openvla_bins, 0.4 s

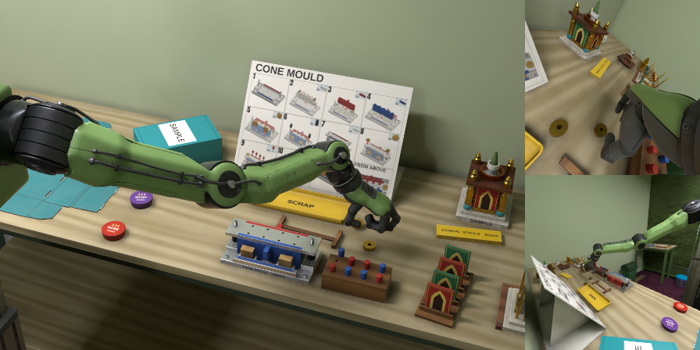R 246 127 1779, -2 82 57, 98 14 -17, 27, tips 16 18 107, 16 76 107, 6 44 74, -10 40 66. Base. Camera 1180, 1 -82 -57

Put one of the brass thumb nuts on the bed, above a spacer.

128 146 141 128 128 128 72 128 128 128 128 128 128 128 128 128 128 128 128 128 128 128
